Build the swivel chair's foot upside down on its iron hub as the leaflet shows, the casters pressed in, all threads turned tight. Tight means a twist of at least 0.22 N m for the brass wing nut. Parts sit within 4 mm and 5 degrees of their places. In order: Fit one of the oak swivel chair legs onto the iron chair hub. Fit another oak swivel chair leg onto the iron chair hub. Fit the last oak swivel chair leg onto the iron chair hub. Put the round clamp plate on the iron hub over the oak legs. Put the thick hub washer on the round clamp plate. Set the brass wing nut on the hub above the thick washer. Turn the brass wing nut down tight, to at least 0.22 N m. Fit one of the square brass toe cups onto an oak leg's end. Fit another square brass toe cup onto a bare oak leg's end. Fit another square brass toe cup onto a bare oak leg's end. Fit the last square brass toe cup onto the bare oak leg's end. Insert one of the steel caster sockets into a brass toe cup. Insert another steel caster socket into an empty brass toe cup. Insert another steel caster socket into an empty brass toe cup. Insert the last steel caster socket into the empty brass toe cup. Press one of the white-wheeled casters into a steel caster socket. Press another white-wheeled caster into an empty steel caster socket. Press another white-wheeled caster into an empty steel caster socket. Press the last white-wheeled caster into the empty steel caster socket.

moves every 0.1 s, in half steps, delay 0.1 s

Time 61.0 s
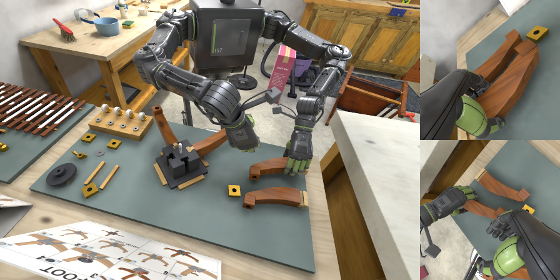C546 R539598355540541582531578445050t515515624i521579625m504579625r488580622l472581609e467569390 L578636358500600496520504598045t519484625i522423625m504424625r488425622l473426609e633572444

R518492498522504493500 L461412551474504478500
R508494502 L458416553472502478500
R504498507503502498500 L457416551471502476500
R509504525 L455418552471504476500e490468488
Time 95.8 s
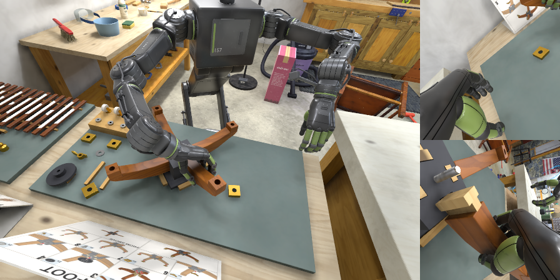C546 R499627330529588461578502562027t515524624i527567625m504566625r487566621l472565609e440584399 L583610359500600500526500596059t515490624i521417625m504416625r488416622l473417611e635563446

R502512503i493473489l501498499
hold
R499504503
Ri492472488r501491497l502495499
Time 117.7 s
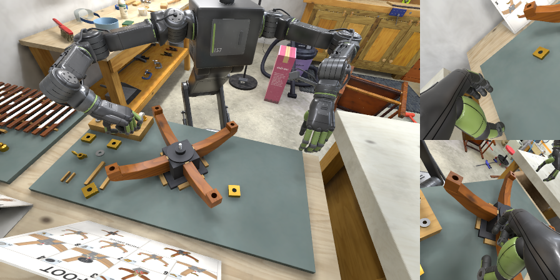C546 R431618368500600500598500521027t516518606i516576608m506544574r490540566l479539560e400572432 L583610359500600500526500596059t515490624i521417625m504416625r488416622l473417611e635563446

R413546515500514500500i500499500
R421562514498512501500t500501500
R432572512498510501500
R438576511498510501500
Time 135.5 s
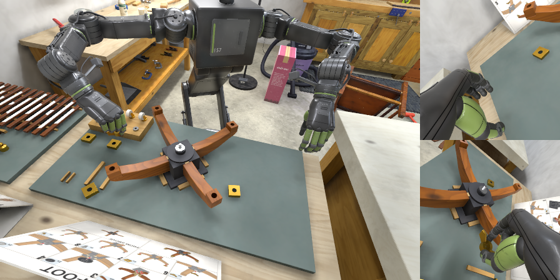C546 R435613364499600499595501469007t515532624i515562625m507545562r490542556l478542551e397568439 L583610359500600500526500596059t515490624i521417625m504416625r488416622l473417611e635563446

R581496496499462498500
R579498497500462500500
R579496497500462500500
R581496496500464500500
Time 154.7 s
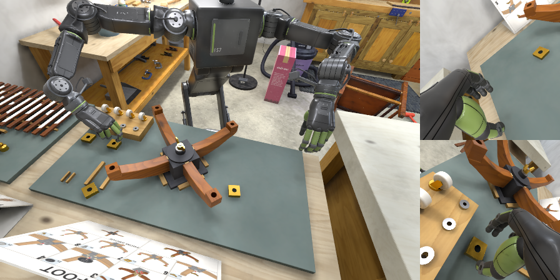C546 R412640383500600500597500475054t515512624i524581625m506581625r490540566l479539559e393558451 L583610359500600500526500597059t515490624i521417625m504416625r488416622l473417611e635563446

hold
hold
R502514503498502501500
R502528503
R502532503498502501500
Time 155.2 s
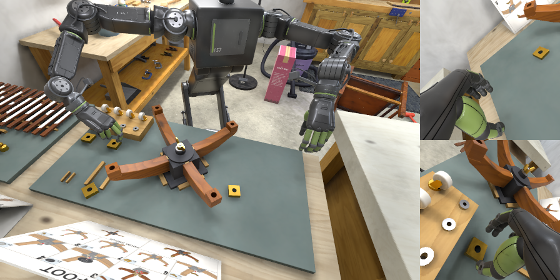C546 R412642384499600500597501474054t515512624i524581625m506581625r490540566l479539559e393558451 L583610360500600500526500596059t515490624i521417625m504416625r488416622l473417611e635563446

R499528503t500505500i500495500m500496501
R500526504
R502522503t500505500i500495500m500495500
R501512502t500504500i500495500m500494500
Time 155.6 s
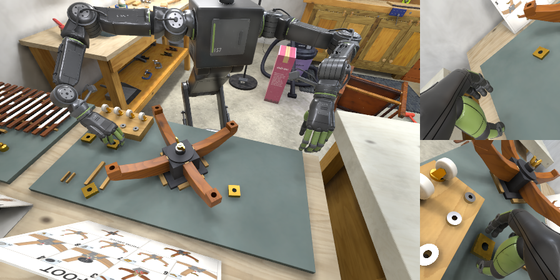C546 R412649384499600499597501474046t515516624i524577626m506578626r490540566l479539559e393561449 L583610359500600500526500596059t515490624i521417625m504416625r488416622l473417611e635563446

Rt500504500i500495500m500494500
Rt500504500i500495500m500495500
Rt500504500i500495500m500494500
Rt500502499i500498499m500498499
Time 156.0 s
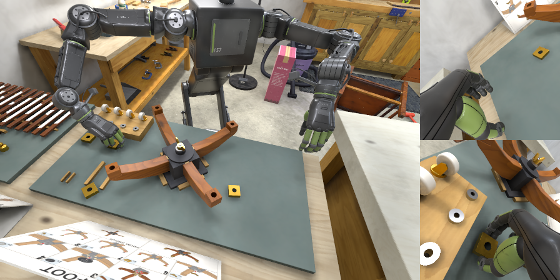C546 R412650384499600499597501474038t515519625i524572626m506572626r490540566l479539559e393561449 L583610359500600500526500596059t515490624i521417625m504416625r488416622l473417611e635563446

Rt501509498i500496499m500496498r500500498l500500499
R501496502t501517496i499494498m500494497r500500497l501500497
R501490502t501519496i499493498m500492497
R503470501i499492499r500500497l501501497
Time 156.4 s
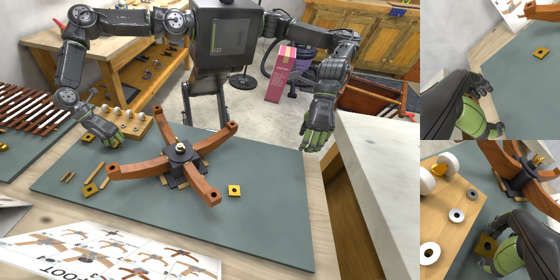C546 R412650384499600499597501474035t515521624i524571625m506571625r490540564l479539558e393561449 L583610359500600500526500597059t515490624i521417625m504416625r488416622l473417611e635563446

R508450497r500500497
R524434485498506501500l500500498
R542426473500510500500i499491498r500500497l500500498
R556420465500512500500
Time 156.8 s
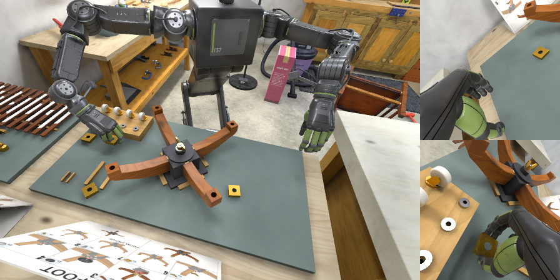C546 R415639381499600499596501471035t515521624i524571626m507571625r490540561l479540555e393557451 L583610360500600500526500596059t515490624i521417625m504416625r488416622l473417611e635563446

R561420461500512500500r500501497l500501498
R563420458500514500500
R565424456500514500500
R570432453500516500500i499492498r500501498l500501498
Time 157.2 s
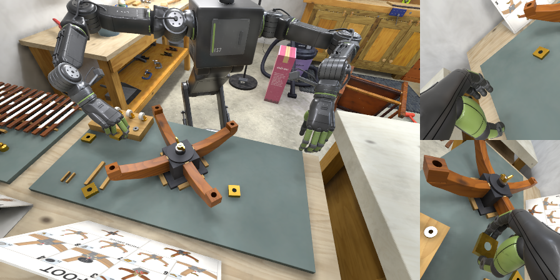C546 R428622372498600499593501462035t515521624i524571625m507571625r490541558l479541553e393559449 L583610359500600500526500597059t515490624i521417625m504416625r488416622l473417611e635563446

R575444450502518499500
R581460444502520499500
R586476441500520500500r499502499
R588488441499520498500e536552427
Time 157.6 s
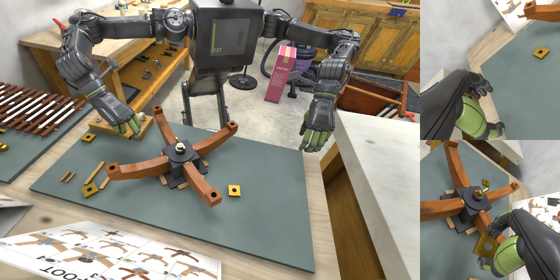C546 R444612360499600500587501450035t515521624i523571625m507571625r490542556l478542551e398570437 L583610359500600500526500596059t515490624i521417625m504416625r488416622l473417611e635563446

R588494441499520498500e544542424
R588496441498520501500
R588496441498520501500
R588496441500520500500
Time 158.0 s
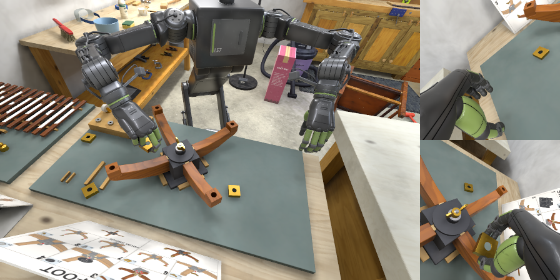C546 R463612346499600500578501438035t515521624i523571625m507571625r490543556l478542551e409579421 L583610359500600500526500596059t515490624i521417625m504416625r488416622l473417611e635563446

R587498440500520500500
R587498440499520498500
R588498441499520498500
R588498441498520501500
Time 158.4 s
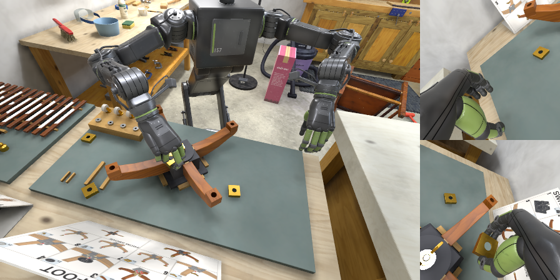C546 R482612333500600501568501427035t515521624i523571625m507571625r490543556l478542551e425583407 L583610359500600500526500597059t515490624i521417625m504416625r488416622l473417611e635563446

R588498441498520501500
R588498441500520500500
R584500442500520500500
R566504455497516499500
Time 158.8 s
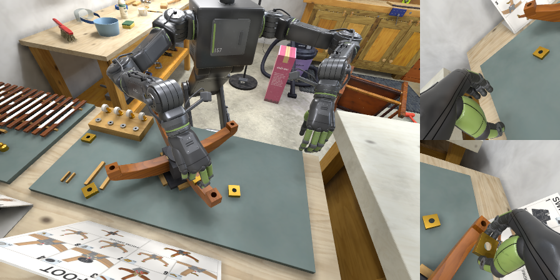C546 R501612319500600501556501417035t515521624i523571625m507571625r490543556l478542551e446581396 L583610359500600500526500597059t515490624i521417625m504416625r488416622l473417611e635563446

R544508472497510499500
R519506488
hold
hold
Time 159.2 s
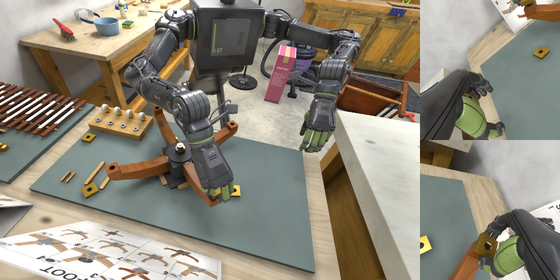C546 R509613314500600501551501414035t515521624i523571625m507571625r490543556l478542551e453581394 L584610359500600500526500596059t515490624i521417625m504416625r488416622l473417611e635563446

hold
hold
R499498503500502500500
R498502501t502517496m499492498
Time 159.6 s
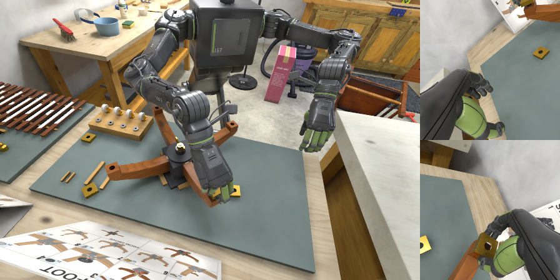C546 R509613314500600500551500414035t515521624i523571625m507571625r490543556l478542551e452581394 L584610359500600500526500597059t515490624i521417625m504416625r488416622l473417611e635563446

R496508498503504498500
R495510496502506496500
R496510498502504496500
R496510500
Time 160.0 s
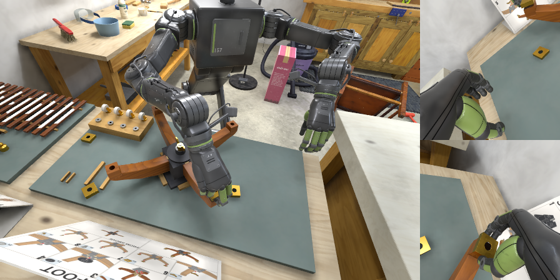C546 R509615313501600502548501412035t515521624i523571625m506571625r490543556l478542551e453582394 L584610359500600500526500596059t515490624i521417625m504416625r488416622l473417611e635563446

R499506503
R499506503
R499508503e500498500
R499510503
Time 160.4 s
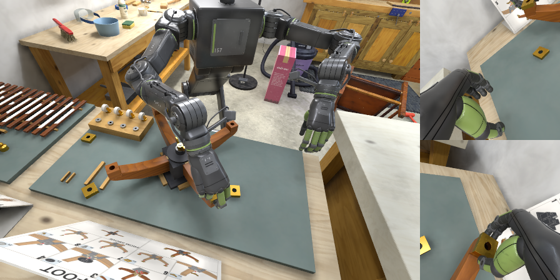C546 R508617313502600502548501412035t515521624i523571625m506571625r490543556l478542551e452583394 L583610360500600500526500596059t515490624i521417625m504416625r488416622l473417611e635563446

hold
hold
hold
R499498503
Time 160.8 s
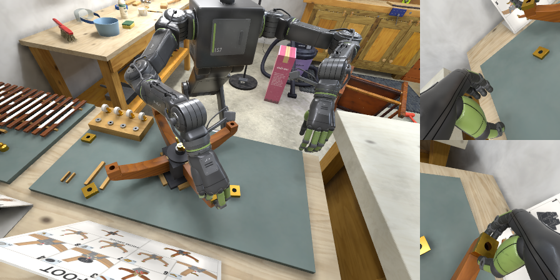C546 R508618313502600502548500412035t515520624i523570625m506570625r490543556l478542551e452582394 L584610360500600500526500596059t515490624i521417625m504416625r488416622l473417611e635563446

R500492500504500502500
R499492498508498502500
R500496500510496501500
R501500502
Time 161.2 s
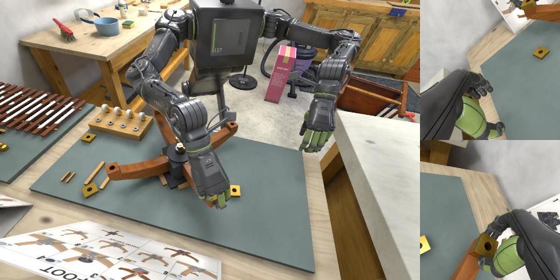C546 R508617312501600506549505413035t515521624i523571625m506571625r490543556l478542551e455581393 L583610359500600500526500596059t515490624i521417625m504416625r488416622l473417611e635563446

R500502504
R500506504
R499510503
hold
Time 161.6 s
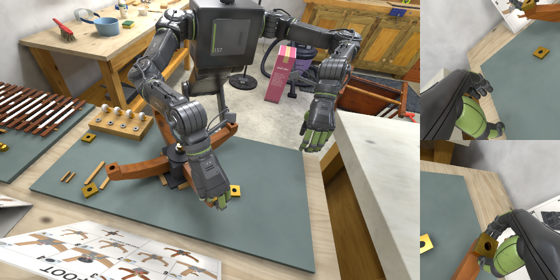C546 R508619312501600507549506413035t515521624i523571625m506571625r490543556l478542551e455581393 L583610360500600500526500596059t515490624i521417625m504416625r488416622l473417611e635563446

hold
hold
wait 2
Rt500517497m500493498
R497498502
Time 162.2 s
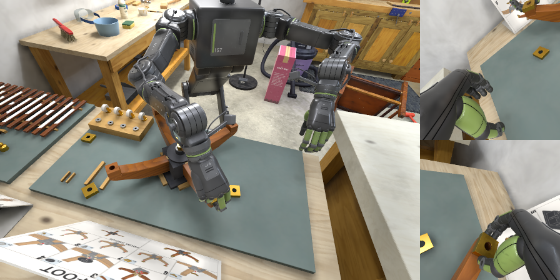C546 R508619312501600507549506413035t515521624i523571625m506571625r490543556l478542551e455582393 L584610360500600500526500596059t515490624i521417625m504416625r488416622l473417611e635563446

hold
hold
hold
R498502504
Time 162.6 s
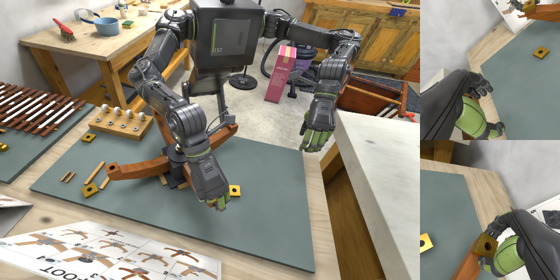C546 R508619312501600507549506413035t515521624i523571625m506571625r490543556l478542551e455582393 L584610360500600500526500597059t515490624i521417625m504416625r488416622l473417611e635563446

R498506504t501513498i500494499m500494499
R497506502t500504500i500498500m500498500
Rt500499500i500501500m500501500
Rt500497500i500503500m500503500
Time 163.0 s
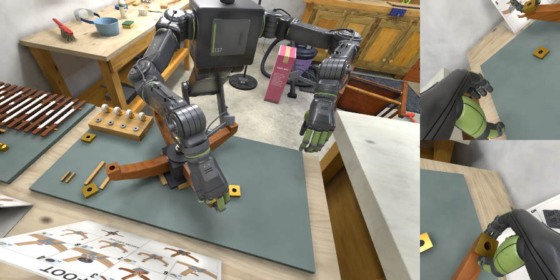C546 R508620312502600507549505413037t515520625i524572625m506572626r490543556l478542551e455582393 L584610360500600500526500597059t515490624i521417625m504416625r488416622l473417611e635563446

Rt500495500i500505500m500505500
Rt500490500i500511500m500511500r500498504l500498504
Rt500493500i500508500m500509500r500499503l500499503
Rt500496500m500505500r500498507l501498506
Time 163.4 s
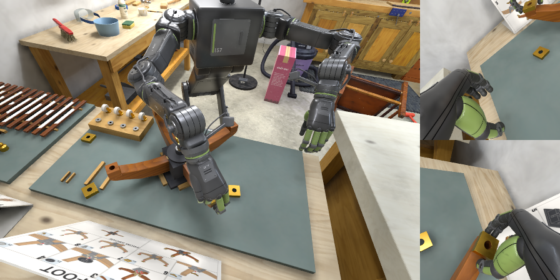C546 R508621312501600508549506413055t515511625i524581626m506582626r490542559l478540553e455582393 L583610359500600500526500596059t515490624i521417625m504416625r488416622l473417611e635563446

Rr500500504l501499504
Rr500500504l500500503
R499492503t500505500i500496500m500496500r500499504l500500503
R493470504498502501500t500506500i500498500m500497500r500499503
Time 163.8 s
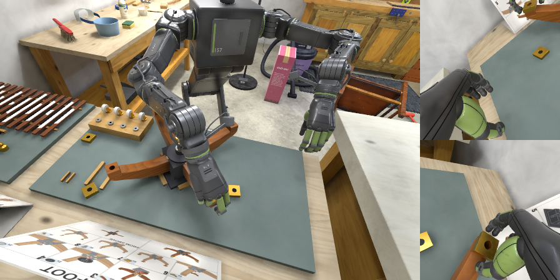C546 R508621312501600508549506413055t515511625i524581625m506582626r490541564l478540558e455582393 L583610359500600500526500596059t515490624i521417625m504416625r488416622l473417611e635563446

R480448506498508501500t500504500i500497500m500497500
R448448512498520501500t500505499i500497500m500496499l501500500
R417462519500532500500t500500499i500499500m500499500l501500500
R400478521500538500500t500499500
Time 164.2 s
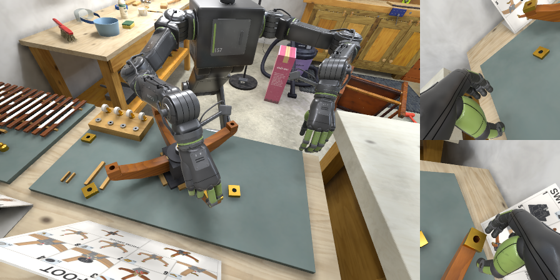C546 R498611314502600506537505407045t515518624i524578626m506577625r490540566l479539559e446580395 L584610360500600500526500596059t515490624i521417625m504416625r488416622l473417611e635563446

R400490521499538503500m500501500
R401498520499538503500e434496530
R401498520499540503500
R401498520499540503500
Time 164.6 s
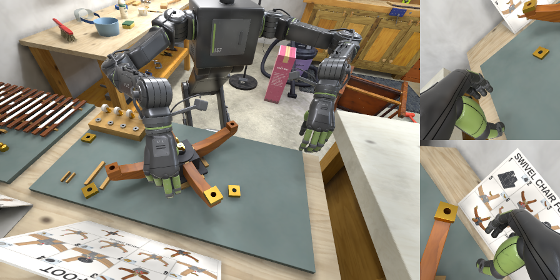C546 R476610318502600504508504400048t515515624i524578625m506578625r490540566l479539559e430579402 L583610360500600500526500596059t515490624i521417625m504416625r488416622l473417611e635563446

R402498522499538503500
R402498522499538503500
R401498520499538503500
R401496520499540503500
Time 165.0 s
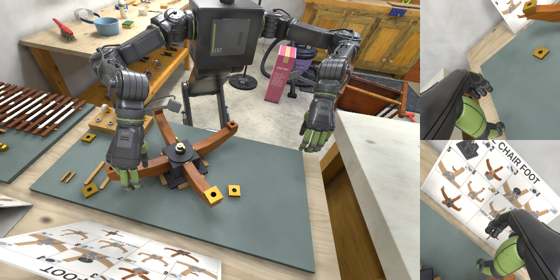C546 R454610323502600503479503402048t515515624i524578625m506578625r490540566l479539559e420579410 L583610359500600500526500596059t515490624i521417625m504416625r488416622l473417611e635563446

R402498522499540503500
R402496522498538501500
R403498519498538501500e471488528
R401504520499540503500e476486522
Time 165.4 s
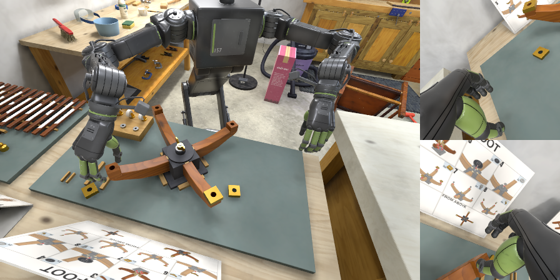C546 R433610327502600501451502413048t515515624i524578625m506578625r490540566l479539559e412577417 L583610359500600500526500596059t515490624i521417625m504416625r488416622l473417611e635563446

R404512521499538503500
R415540519499534503500
R429568515499530503500
R451592512501520502500
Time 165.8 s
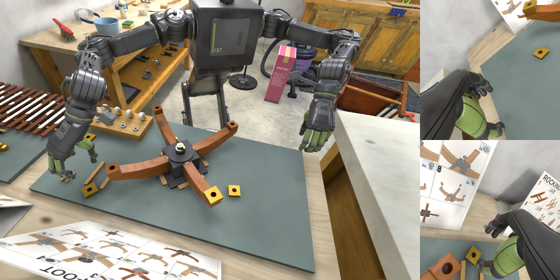C546 R414619330500600500431500428048t515515624i524579625m506578625r490540566l479539559e408577422 L583610360500600500526500596059t515490624i521417625m504416625r488416622l473417611e635563446

R470600509500512500500
R485588507498508501500
R492564505498506501500
R495534503
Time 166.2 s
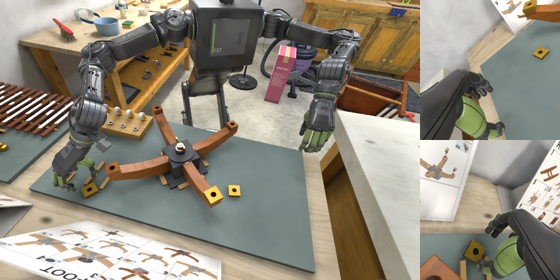C546 R409638331500600500426500433048t515515624i524579625m506578625r490540566l479539559e408582423 L583610359500600500526500596059t515490624i521417625m504416625r488416622l473417611e635563446

hold
hold
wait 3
R504496502
hold
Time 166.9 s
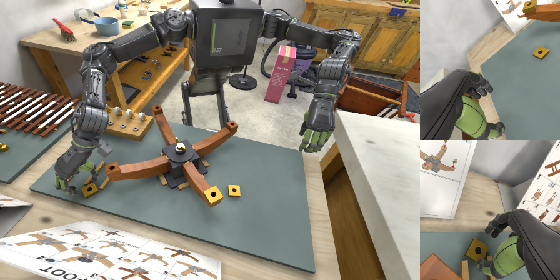C546 R408639331500600500425500433048t515515624i524579625m506578625r490540566l479539559e408583423 L583610359500600500526500597059t515490624i521417625m504416625r488416622l473417611e635563446

hold
R501496502
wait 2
Lt500502501i501496501m500499500r500501500
Lt500509501i501489501m501493500r500516495l500503500
Lt500516500i502482500m502485501r501538477l504528493
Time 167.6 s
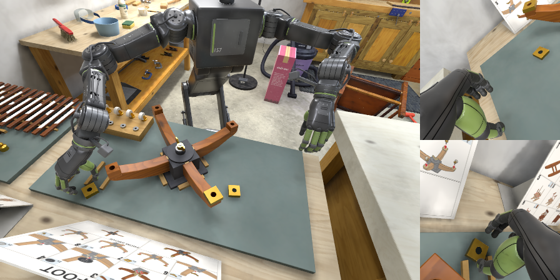C546 R409639331500600500425500433048t515515624i524579625m506578625r490540566l479539559e409583423 L583610359500600500526500596062t515492625i521414626m504416625r488417622l473417611e635563446

Lt500518498i502484498m502481500r502540458l506544470
Lt500513498i502489498m502485499r501526455l504535452
Ll501513459
Lr501501489l500500481
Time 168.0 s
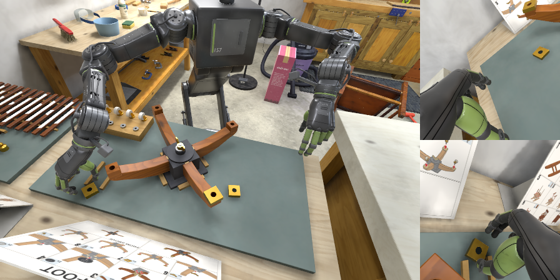C546 R409639331500600500425500433048t515515624i524579625m506578625r490540566l479539559e409583423 L583610359500600500526500596096t515511623i524395624m506396625r490460575l479463573e635563446

Lr501500496l500499493
R501498502 L498500501t500495501i500508501m500507500r500499496l500499496
R502512503499502503500 L482510495500498500500t500489501i500515501m500513500
R504526507500504504500 L461520484500494500500t500486501i500514500m500513500
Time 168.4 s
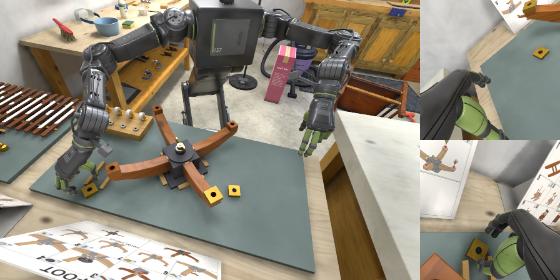C546 R409640331500600500425500434048t515515624i524579625m506578625r490540566l479539559e409583422 L583610359500600500526500597096t515509624i524399625m506398625r490460567l478461560e634564445

R504532507 L441532474500492500500t500487500i500512500m500512500
R502528503499502503500t500505500i500495500m500495500 L427540468500490500500t500488500i500511500m500512500
R502524503 L422544467500490500500t500494500i500506500m500506500
R502520503t500505500i500495500m500495500e504502495 L421544465500490500500t500494500i500504500m500505500e427518449
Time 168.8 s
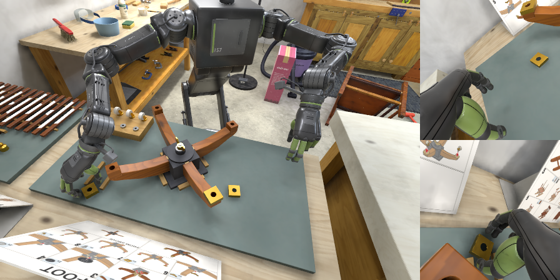C546 R409647332497600500424498435044t515517625i524576626m506576625r490540566l479539559e410586422 L569618353500600500520500598062t515493624i524416625m506415625r490460566l478461560e623568434

R499510503t500505500i500495500m500495500 L421542465497490499500t500497500m500501500e423516454
Rt500504500i500495500m500495500 L421542465497490499500t501492500i500504500m500504500r500500498l501500499e415522457
Rt500501500i500499500m500499500 L421544465500490500500t500498500i500502500m500501500r500500499l501500500e410524463
Rt501508498i499497499m500498499r500500499l500500499 L421544465500490500500t501491500i500505500m500505500r500499498l500500498
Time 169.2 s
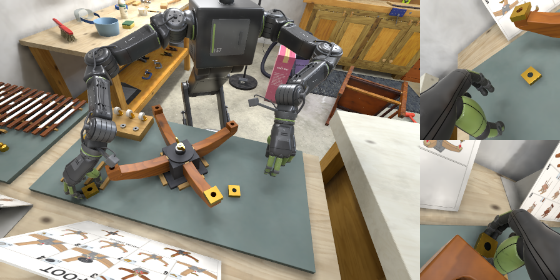C546 R409649332497600500424498435037t515520625i524572626m506572626r490540566l479539559e410586422 L552628345500600500512500599053t515487624i524420625m506418625r490460566l479461559e605572425

Rt501515497i499494499m500495498r500500497l500500497 L422544467497488499500t500502500i500499500m500501500r500500501l500500501
R502496503t502518496i499492498m500492497 L425540467497490499500i500498500r500500501l500500501
R502494503t501517496r500500497 L438532473498492501500m500498500
R501490502t501518496i499490498m500491497r500500497l501501498 L455522481498494501500m500499500
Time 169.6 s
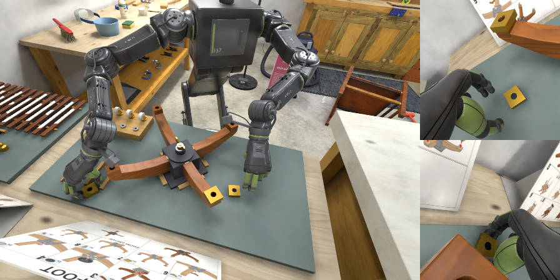C546 R409649332497600500424498435035t515522624i524572625m506572625r490540563l479539557e410586422 L535638337500600501505499600052t515487624i524420625m506420625r490460566l479461560e583578420

R501468502l501501498 L477510491
R504442502r500500497l501501498
R504414502l500500498
R501398502r500501497l500500498
